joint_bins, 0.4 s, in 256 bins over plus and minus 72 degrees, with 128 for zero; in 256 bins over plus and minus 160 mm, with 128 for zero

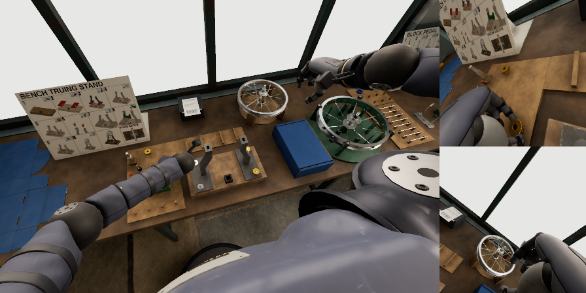R joints 60 116 -71 137 51 -39 58, 389 -442 397, 21 -4 -98, 96 -17 21, 23, tips 15 20 124, 15 73 125, 6 44 74, -10 40 66, -21 39 59. L joints 48 -2 -96 57 17 -78 114, 528 -19 25, 1 0 -100, -84 -55 -1, 12, tips 15 -28 124, 15 -65 126, 7 -44 69, -10 -40 61, -21 -40 55. Torso joints 824. Base. Head -27 57. Camera 113 -32 773, 49 -25 -84, -45 -89 0

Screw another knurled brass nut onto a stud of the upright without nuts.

128 128 128 128 128 128 128 62 128 128 128 128 128 128 128 128 128 128 128 128 128 128 128 132 131 131 140 130 119 126 0 128 128 128 128 128 128 128 128 124 128 127 126 127 128 126 128 128 128 128 128 128
